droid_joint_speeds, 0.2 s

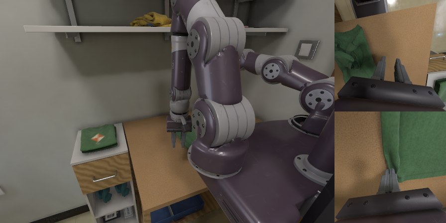R joints -7 72 2 68 1 38 9, 563 -125 796, 0 1 -100, 5 100 1, 2. L joints -2 22 16 140 -1 2 -16, 291 180 911, 0 0 -100, 34 94 0, 27. Torso joints 731. Base. Camera -170 399 1322, 83 -31 -46, -35 -94 0

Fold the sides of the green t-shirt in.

[0.00, -0.04, 0.00, 0.03, 0.00, 0.01, 0.00, 1.00, 0.00, 0.00, 0.00, 0.00, 0.00, 0.00, 0.00, 0.72, 0.000, 0.000, 0.000, 0.00]
